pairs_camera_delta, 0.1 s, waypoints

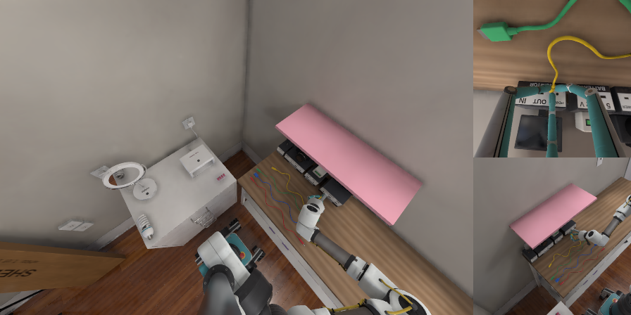R 510 243 954, 61 -8 79, -30 -94 14, 10, tips 0 -9 197, 8 8 199, -11 7 200. Base. Camera 1759, -1 -47 -88

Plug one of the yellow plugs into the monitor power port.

position x=-2 y=-2 z=+1 rotation rx=-0.2 ry=-0.8 rz=-1.3 grip=-10 thumb thumb_x=+0 thumb_y=+9 thumb_z=-3 index index_x=-9 index_y=-14 index_z=-6 middle middle_x=+0 middle_y=+0 middle_z=+0 | base forward=+0 left=+0 turn_left=+0.0
